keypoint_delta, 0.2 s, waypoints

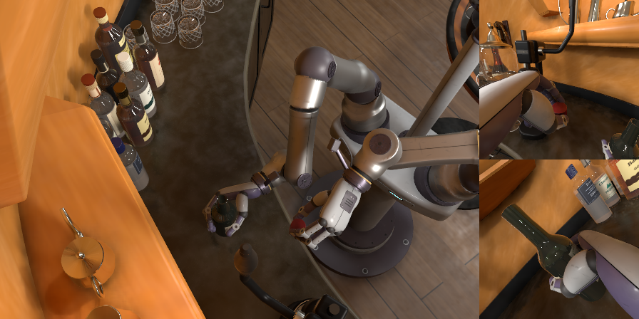R -69 1184 355, -29 18 -94, -95 0 30, 31, tips 16 28 135, 25 77 136, 6 73 136, -15 83 133. L 113 1004 310, -67 74 -11, 15 27 95, 25, tips 16 -32 137, 24 -73 137, 5 -73 137, -11 -28 71. Camera 2199, -2 90 43, 100 2 0

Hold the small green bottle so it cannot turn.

R510499502522502501548502481t504527492i498482495m500492497r500495499 L500500500498496486502504514t504467487i499515496m500519492r500500500
